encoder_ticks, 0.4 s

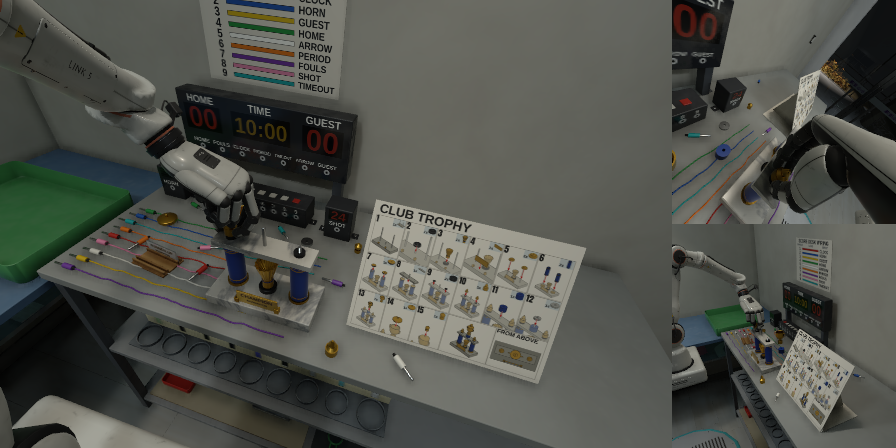R joints -26 12 111 -63 86 97, 540 82 204, 1 0 -100, 18 -98 0, 17, tips 21 44 177, 34 81 178, 9 83 178, -15 61 79, -31 60 72. Torso joints 574. Base. Camera 92 -240 634, 77 16 -62, 26 -96 8
1757,2182,3307,1337,3022,3151,17,21,44,177,34,81,178,9,83,178,-15,61,79,-31,60,72,574,0,0,2048

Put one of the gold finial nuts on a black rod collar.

1767,2245,3227,1346,3151,3202,2,23,61,173,32,72,175,9,74,174,-15,61,79,-31,60,72,573,0,0,2048
